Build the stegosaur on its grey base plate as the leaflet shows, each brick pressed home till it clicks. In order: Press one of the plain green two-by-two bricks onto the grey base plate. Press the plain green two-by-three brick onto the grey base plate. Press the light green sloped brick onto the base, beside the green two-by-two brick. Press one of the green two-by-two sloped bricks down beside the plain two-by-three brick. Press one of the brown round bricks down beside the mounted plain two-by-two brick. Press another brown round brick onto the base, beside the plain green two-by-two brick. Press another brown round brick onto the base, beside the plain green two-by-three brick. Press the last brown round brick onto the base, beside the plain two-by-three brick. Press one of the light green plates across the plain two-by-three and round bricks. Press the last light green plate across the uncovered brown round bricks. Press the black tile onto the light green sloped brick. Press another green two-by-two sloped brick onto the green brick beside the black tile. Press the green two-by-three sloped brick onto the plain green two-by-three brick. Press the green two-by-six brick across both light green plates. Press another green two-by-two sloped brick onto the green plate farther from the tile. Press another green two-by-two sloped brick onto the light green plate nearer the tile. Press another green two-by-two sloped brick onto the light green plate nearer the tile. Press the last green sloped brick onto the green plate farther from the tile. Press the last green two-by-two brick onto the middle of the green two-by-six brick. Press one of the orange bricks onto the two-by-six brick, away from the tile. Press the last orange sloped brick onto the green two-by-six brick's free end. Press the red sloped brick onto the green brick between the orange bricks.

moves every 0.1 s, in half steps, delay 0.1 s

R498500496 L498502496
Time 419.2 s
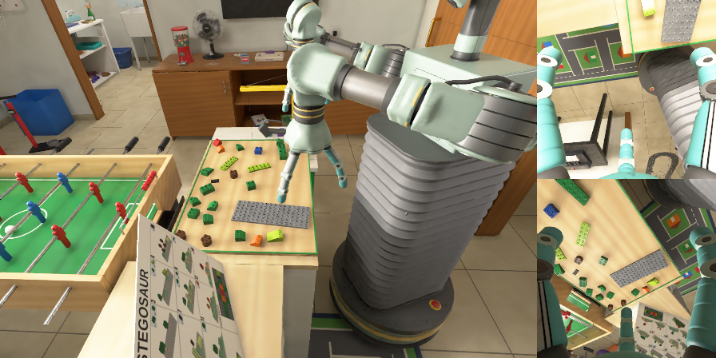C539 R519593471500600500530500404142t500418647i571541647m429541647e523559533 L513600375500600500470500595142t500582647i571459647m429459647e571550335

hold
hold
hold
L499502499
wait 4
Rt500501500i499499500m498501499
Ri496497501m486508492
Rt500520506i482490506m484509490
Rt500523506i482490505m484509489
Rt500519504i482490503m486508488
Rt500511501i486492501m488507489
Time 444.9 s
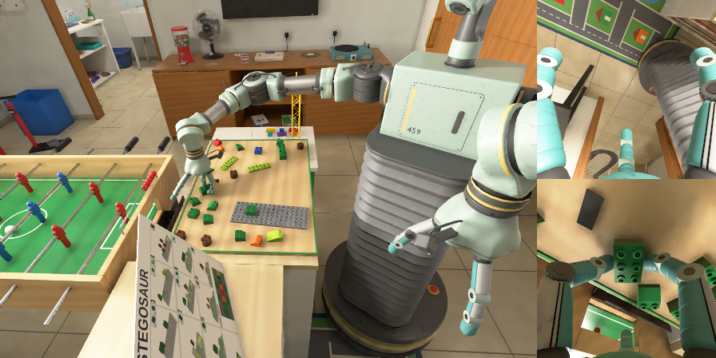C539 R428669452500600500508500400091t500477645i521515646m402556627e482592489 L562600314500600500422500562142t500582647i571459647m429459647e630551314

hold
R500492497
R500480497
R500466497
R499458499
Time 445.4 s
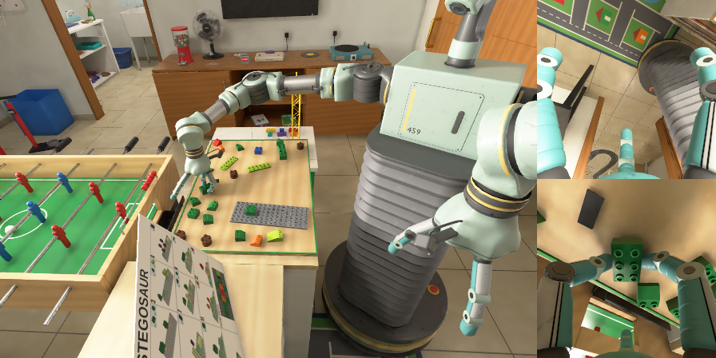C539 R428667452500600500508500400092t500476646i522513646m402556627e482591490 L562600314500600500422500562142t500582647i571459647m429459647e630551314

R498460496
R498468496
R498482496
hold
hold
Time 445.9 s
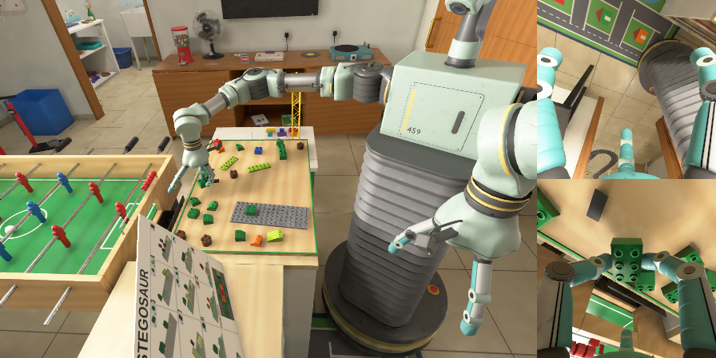C539 R428659451500600500508500400092t500476646i522513646m402556627e482588491 L562600314500600500422500562142t500582647i571459647m429459647e630551314

hold
R515500492500486500500
R535500483500472500500
R559500473500452500500
R575500464500438500500
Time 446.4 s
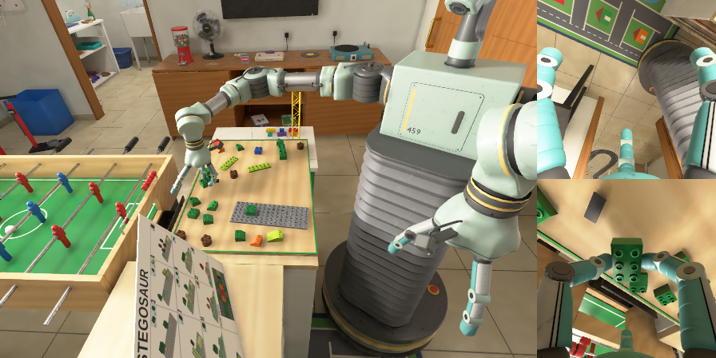C539 R433659450500600500522500402092t500476646i522513646m402556627e483587494 L562600314500600500422500562142t500582647i571459647m429459647e630551314

R591500456501426499500
R603500452501418499500
R609500449501412499500
R613500450499410499500
R613498450499408499500
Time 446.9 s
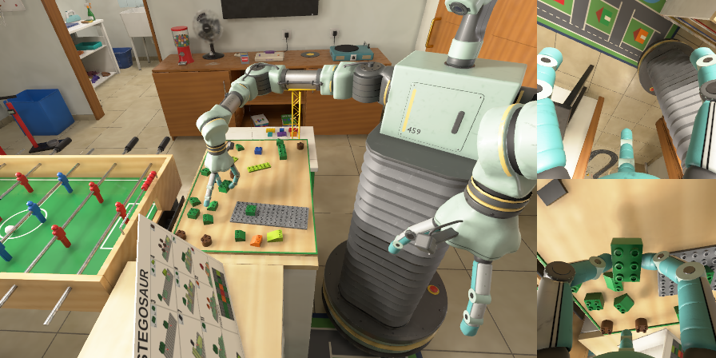C539 R452659441500600500569500427092t500476646i522513646m402556627e484587498 L562600314500600500422500562142t500582647i571459647m429459647e630551314

R613498450500408497500
R612498449501408499500e499490499
R612500449501410499500
R610500447499410499500
R612500449500410497500
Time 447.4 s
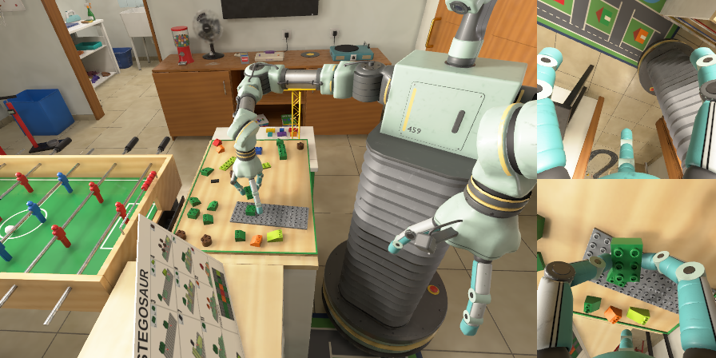C539 R479658429500600500600500494092t500476646i522513646m402556627e483586495 L562600314500600500422500562142t500582647i571459647m429459647e630550314

R612500449500410497500
R612500449500410500500
R608502450500414500500
R601506455500418500500
R582516462500430497500
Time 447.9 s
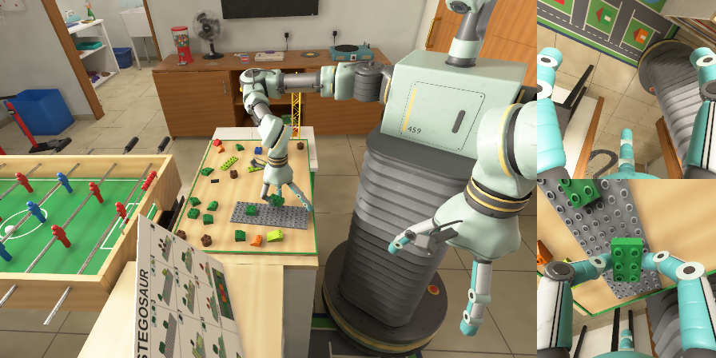C539 R502658419500600500583500556092t500476646i522513646m402556627e479588482 L562600314500600500422500562142t500582647i571459647m429459647e630550314

R561528473500442497500
R535534483500462497500
R517534491500478500500
R504524496
hold
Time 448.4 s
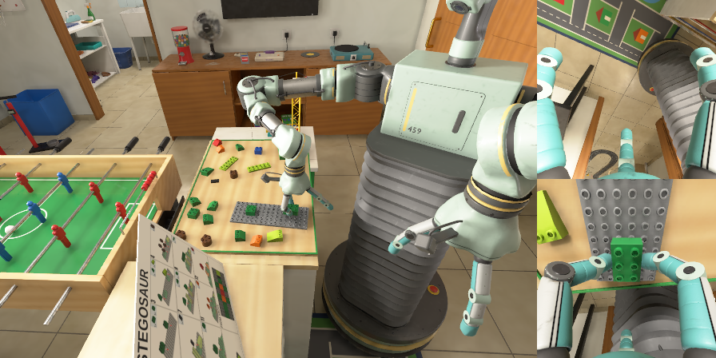C539 R510663416501600500564499577092t500476646i522513646m402556627e479591475 L562600314500600500422500562142t500582647i571459647m429459647e630550314

R500506497
hold
hold
R498504496499502501500
R498504493496502502500
R498508496
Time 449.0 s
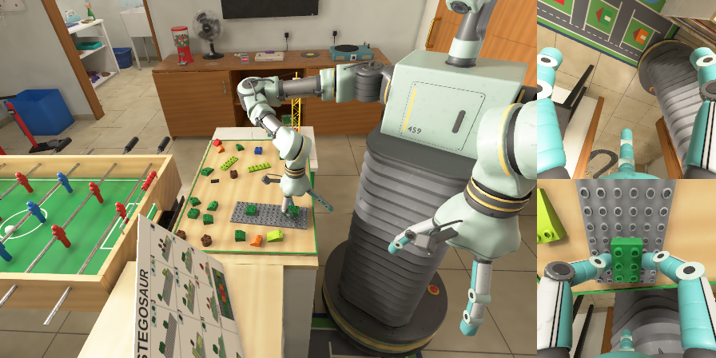C539 R510664416500600499564500577092t500476646i522513646m402556627e479591475 L562600314500600500422500562142t500582647i571459647m429459647e630550314

R498512496
R500514497
R500512497
R500510497
R500510497
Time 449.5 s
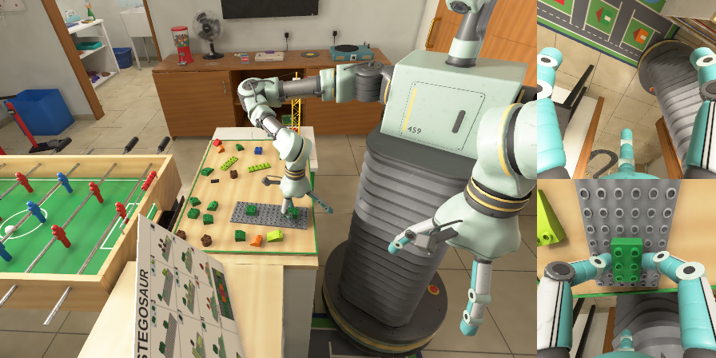C539 R510666415500600498564501577092t500476646i522513646m402556627e479592475 L562600314500600500422500562142t500582647i571459647m429459647e630550314

R500510497
R500508497
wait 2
Rt500488500i510505500
Rt500485500i508505499
Rt500485499i508505498
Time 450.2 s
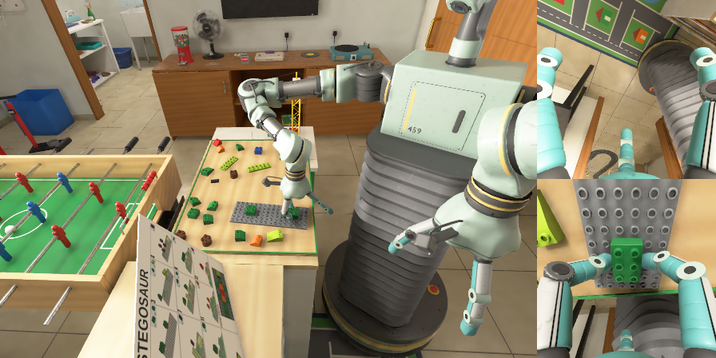C539 R510667415500600498564501577098t500470646i525514646m402556627e479593475 L562600314500600500422500562142t500582647i571459647m429459647e630550314

R500504497t500496500i505504500
Rt500503501i502501502
Rt500505501i500500502
Ri498499501
Rt500502500
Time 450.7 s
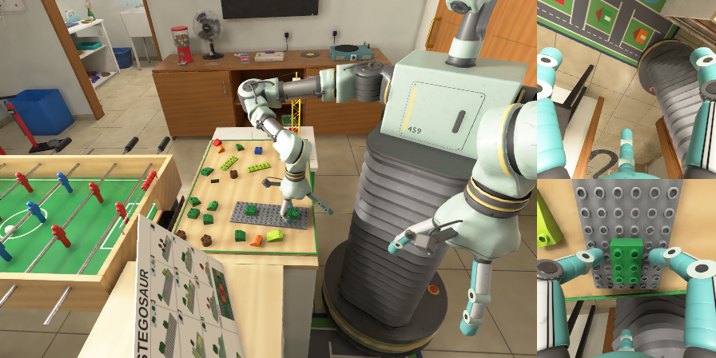C539 R510667415500600498564501577106t500465647i531518646m402556627e479593475 L562600314500600500422500562142t500582647i571459647m429459647e630550314

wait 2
R500490497e499482510
R499478499e499476513
R497468497501500501500e498474514
R496466499
R491474497503500500500
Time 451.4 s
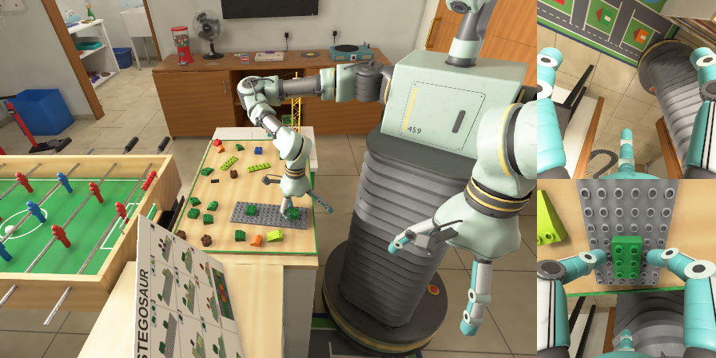C539 R510663416500600499564501576105t500466647i530517646m402556627e479590475 L562600314500600500422500562142t500582647i571459647m429459647e630550314

R487486499
R489496497
R493500499501500499500
hold
hold
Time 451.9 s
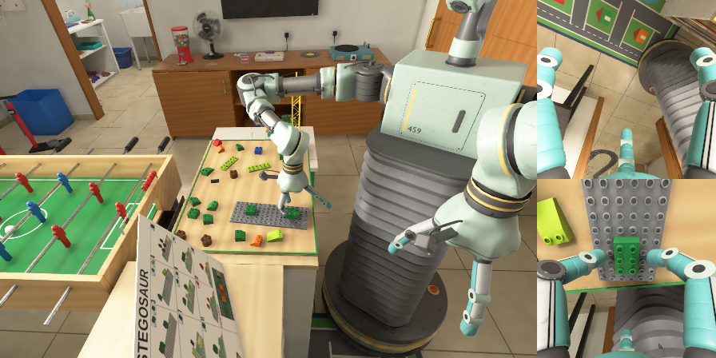C539 R508660416500600500564500576105t500466647i530517646m402556627e479588476 L562600314500600500422500562142t500582647i571459647m429459647e630550314

hold
Rt500510502i493496502
Rt500508504
Rt500509503i493496502
Rt500514499i493496501
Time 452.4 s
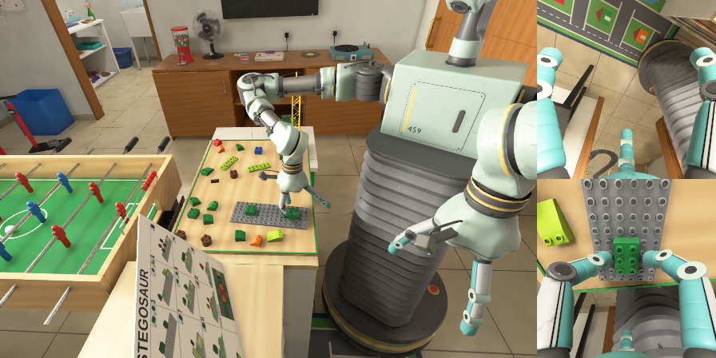C539 R508660416500600500564500576096t500473650i524514648m402556627e479588476 L562600314500600500422500562142t500582647i571459647m429459647e630550314

Rt500518497i492495501
Rt500513497i491494500
Ri489494498
Ri490494497
hold
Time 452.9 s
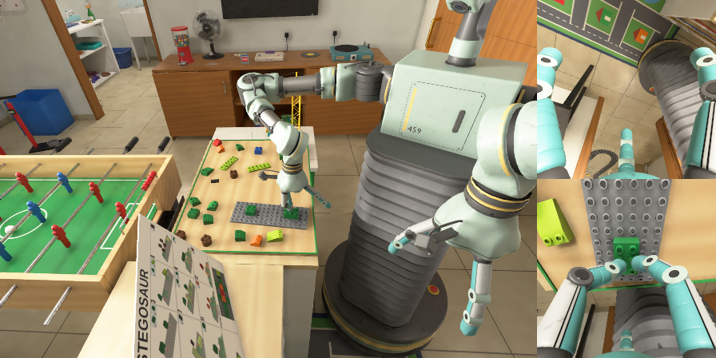C539 R508660416500600500564500576073t500491647i510506648m402556627e479588476 L562600314500600500422500562142t500582647i571459647m429459647e630550314

hold
R500508497501500501500
R500514497
R500522497
R499526499
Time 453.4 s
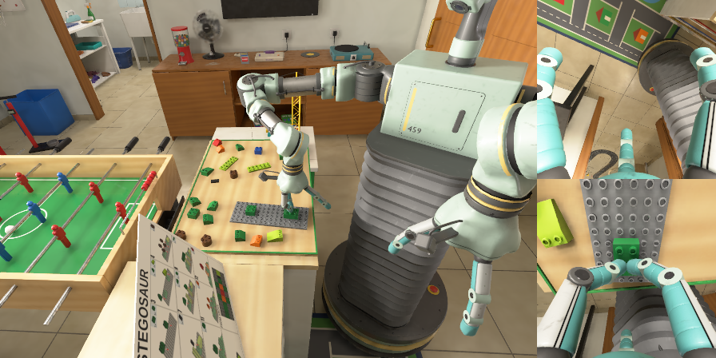C539 R508661416500600500564500576071t500492647i508504647m402556627e479589476 L562600314500600500422500562142t500582647i571459647m429459647e630550314

R499532501
R499540504
R502536504i501499501
Rt500497502i502498502
Rt500496503i503497503
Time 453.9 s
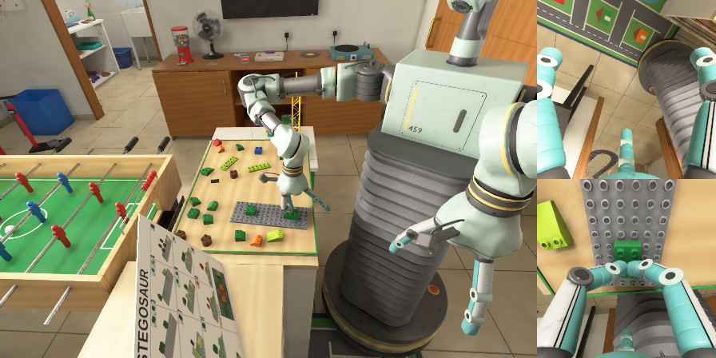C539 R508663416499600499564502577069t500493645i506505645m402556627e479590476 L562600314500600500422500562142t500582647i571459647m429459647e630550314

R502534504i502495502
R500528503t500496504i502494502
R501522501
R500514500
R500504497
R500494497t500499498i503501499
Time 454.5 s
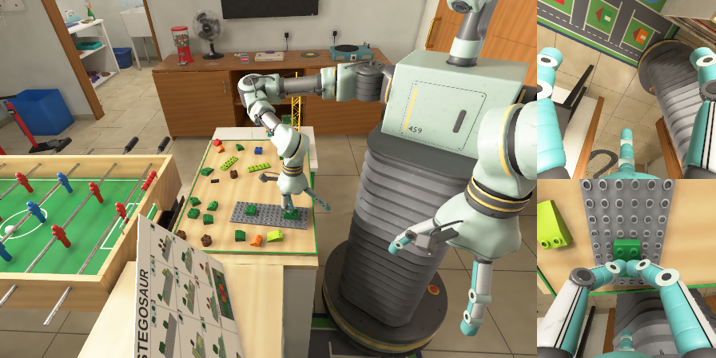C539 R508662416499600499564501576068t500493647i506503647m402556627e479590476 L562600314500600500422500562142t500582647i571459647m429459647e629550314

R500484497t500500496i501501499
R501484499t500501497
Rt500501500
Rt500500502
hold
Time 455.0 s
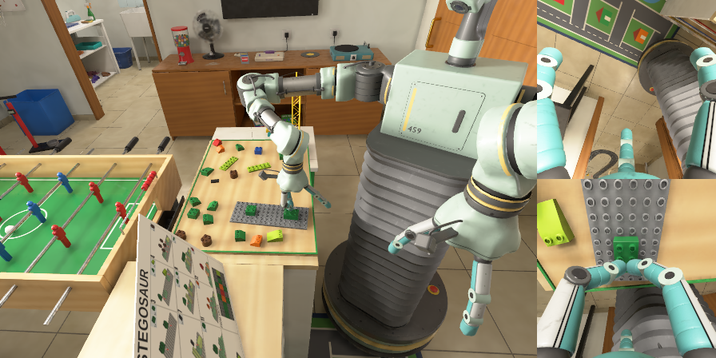C539 R508660416500600500564500576070t500491646i507504646m402556627e479588476 L562600314500600500422500562142t500582647i571459647m429459647e630550314

hold
Rt500491498i507504499
hold
Rt500489499i507504499
Rt500484501i509505500
Rt500484502i510505501
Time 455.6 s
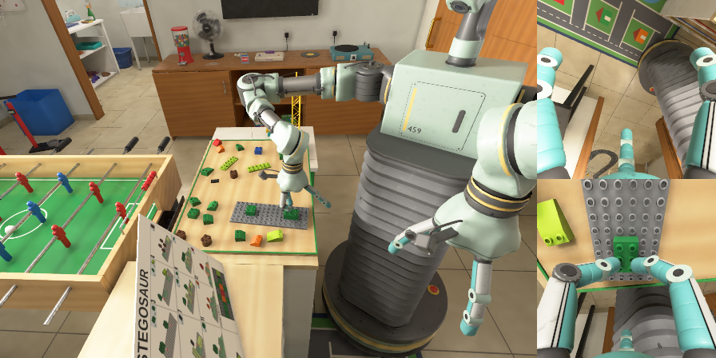C539 R508660416500600500564500576081t500482645i513508645m402556627e479588476 L562600314500600500422500562142t500582647i571459647m429459647e630550314

Ri511506501
Ri511506501
hold
hold
R492502479500494500500
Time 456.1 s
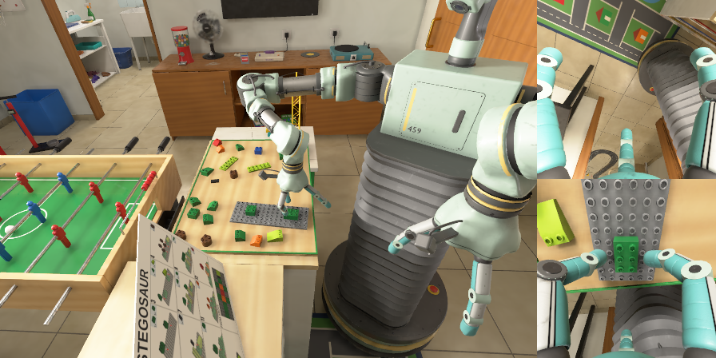C539 R508660416500600500564500576104t500466647i529516647m402556627e479588476 L562600314500600500422500562142t500582647i571459647m429459647e630550314

R483504459500488500500
R470506433500480500500
R462508418501476499500
R464508413501474499500
R467506419500476500500
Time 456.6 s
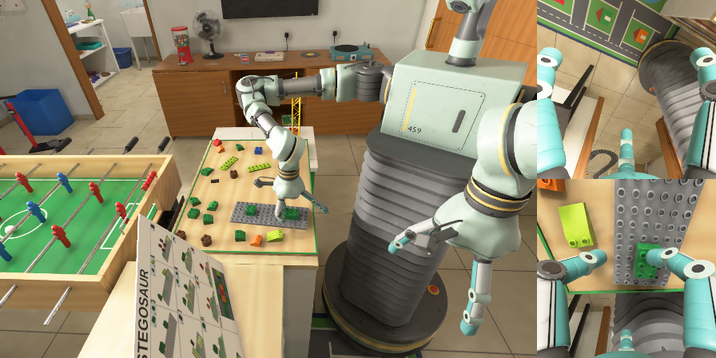C539 R504660407500600500557500582104t500466647i530517647m402556627e478588468 L562600314500600500422500562142t500582647i571459647m429459647e630550314

R474504437500480500500
R480504457499486501500
R488504475
hold
hold
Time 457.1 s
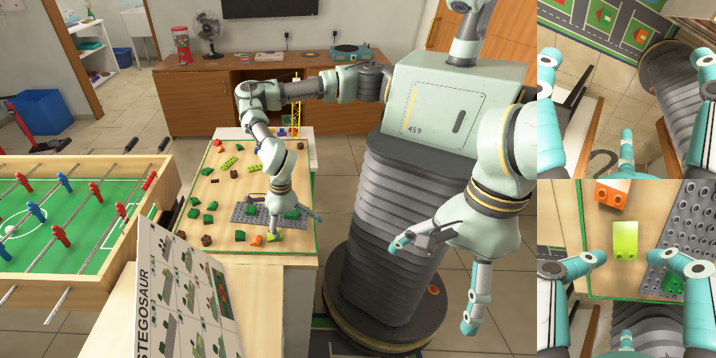C539 R499661395500600500545500589104t500466647i530517647m402556627e478588458 L562600314500600500422500562142t500582647i571459647m429459647e630550314

hold
R500512497
R499524499
R499534499
R499538499
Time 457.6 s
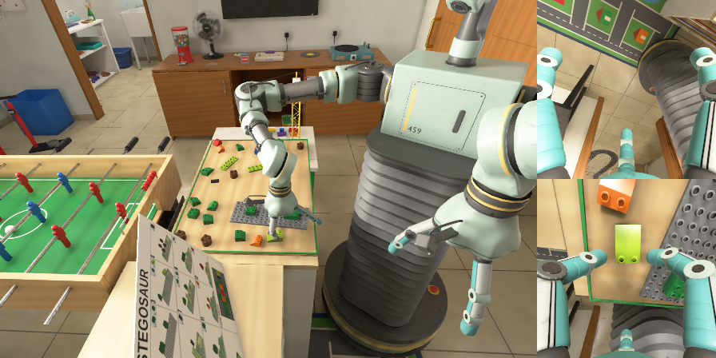C539 R498664395500600500545500589104t500466647i530517647m402556627e478590458 L562600314500600500422500562142t500582647i571459647m429459647e630550314

R500536497
R500528497
R500518497
hold
hold
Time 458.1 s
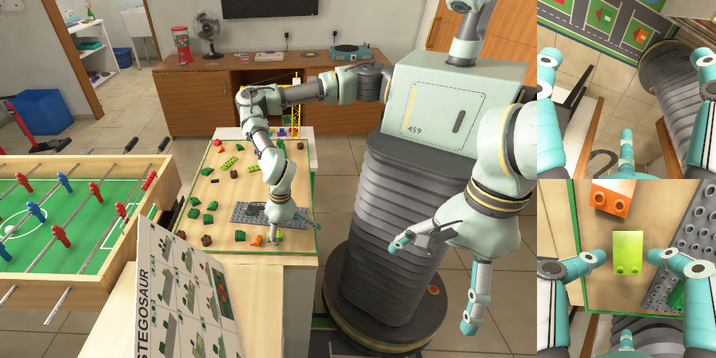C539 R498669395500600500545500589104t500466647i530517647m402556627e479593457 L562600314500600500422500562142t500582647i571459647m429459647e630550314

hold
Rt500509500i492496500
hold
Ri493496500
hold
Rt500503499i497498500
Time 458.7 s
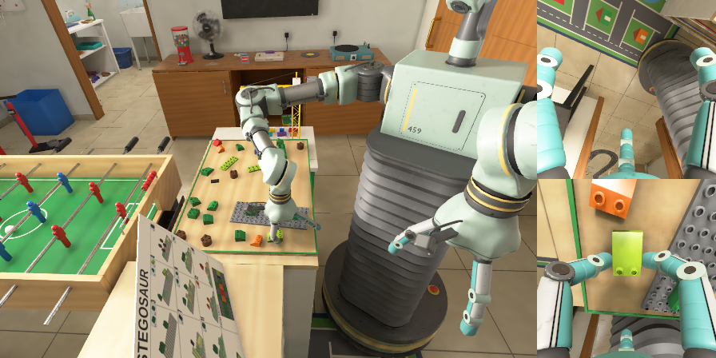C539 R498669395500600500545500589094t500474647i523514647m402556627e479593457 L562600314500600500422500562142t500582647i571459647m429459647e630550314

Rt500505497i496497499
Rt500507496i495496498
Rt500507497i494495498
Ri494493497
Rt500505500i493491496
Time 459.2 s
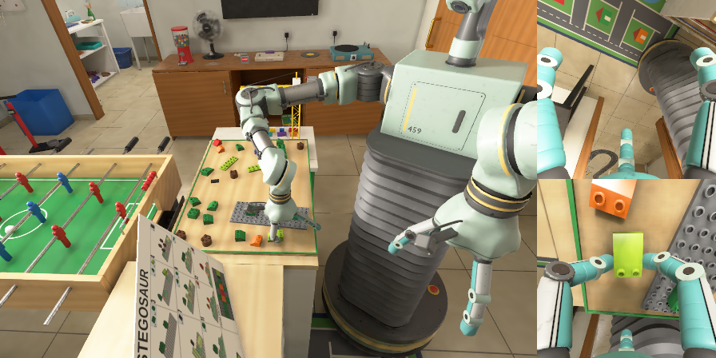C539 R498669395500600500545500589092t500477645i522514647m402556627e479593457 L562600314500600500422500562142t500582647i571459647m429459647e630550314

hold
hold
R500492497
R500480497
R500466497
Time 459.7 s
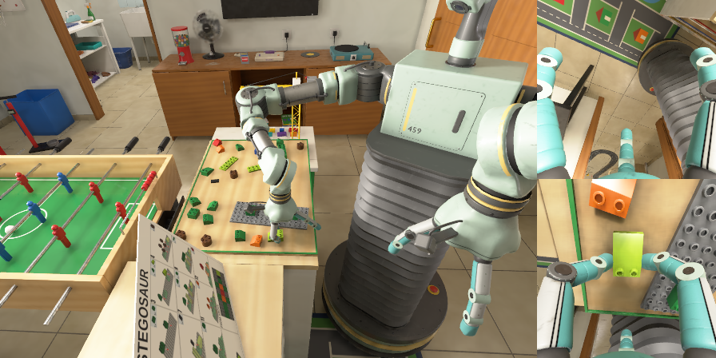C539 R498668395500600500545500589092t500476647i521514647m402556627e479592457 L562600314500600500422500562142t500582647i571459647m429459647e630550314

R500458497e496468513
R500462497e496468513
R500470497
R500484497
hold
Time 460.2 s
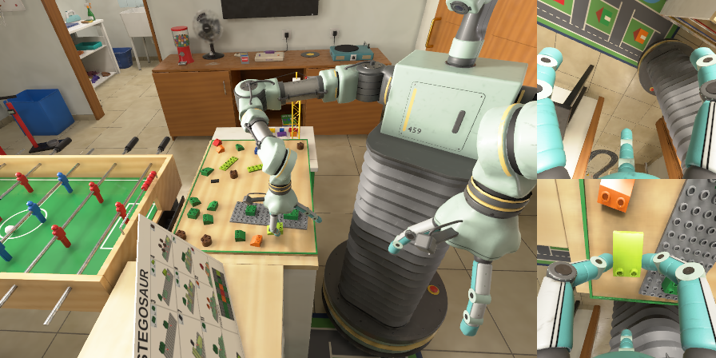C539 R499660395500600500545500589092t500476647i521514647m402556627e478587458 L562600314500600500422500562142t500582647i571459647m429459647e630550314

R498498496
hold
hold
hold
R485500510501504501500
R468496528501506501500
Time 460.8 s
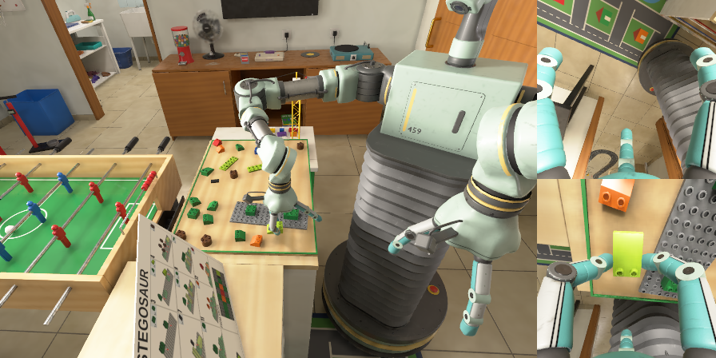C539 R498659395500600500545500589092t500476647i521514647m402556627e478586458 L562600314500600500422500562142t500582647i571459647m429459647e630550314

R442492550500512500500
R426488567501514499500
R412486579500516500500
R408484583500516500500
R408486583500516500500
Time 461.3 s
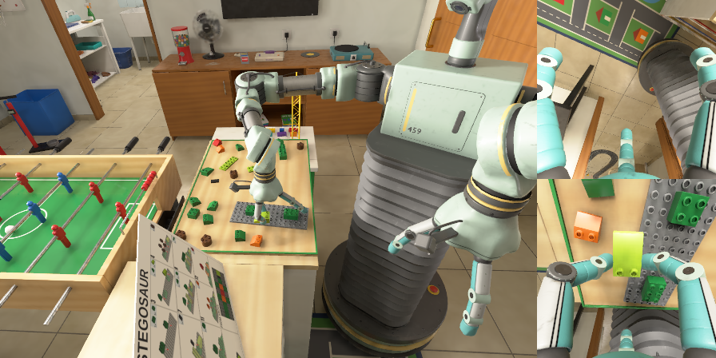C539 R487657406500600500552500586092t500476647i521514647m402556627e478585471 L562600314500600500422500562142t500582647i571459647m429459647e630550314

R414490576501516501500
R430504563501512501500
R448518547501510501500
R470530526
R485534510
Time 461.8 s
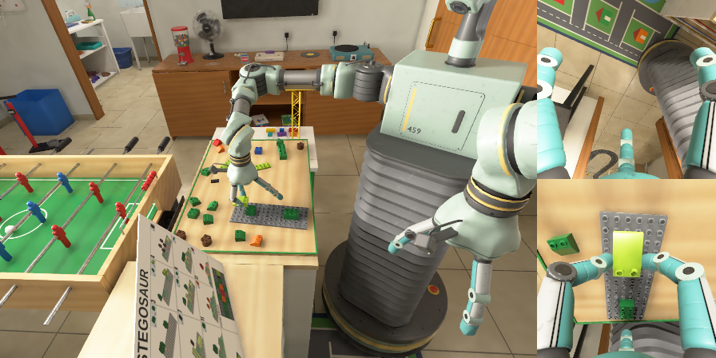C539 R470656421500600500560500580092t500476647i521513647m402556627e480583486 L562600314500600500422500562142t500582647i571459647m429459647e630550314

R494526500500502500500
hold
hold
hold
R500502497499500499500
R500506497496500499500
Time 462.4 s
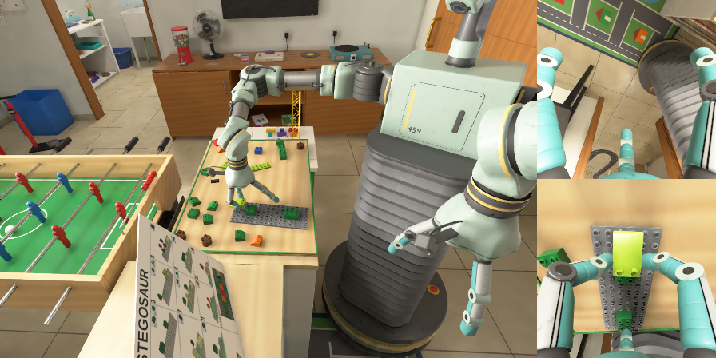C539 R468660423500600500562500578092t500476647i521513647m402556627e480585487 L562600314500600500422500562142t500582647i571459647m429459647e630550314

R500514497
R500524497
R501528496
R503526497
R503520497
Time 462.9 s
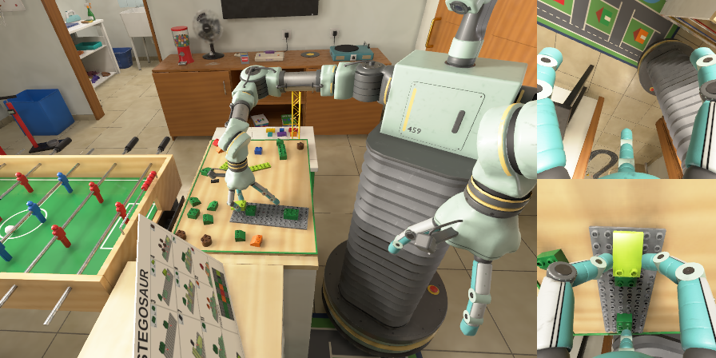C539 R468663423501600498562501578092t500476647i521513647m402556627e481587487 L562600314500600500422500562142t500582647i571459647m429459647e630550314

R503514497
R503510497
hold
R501508496
R501508496
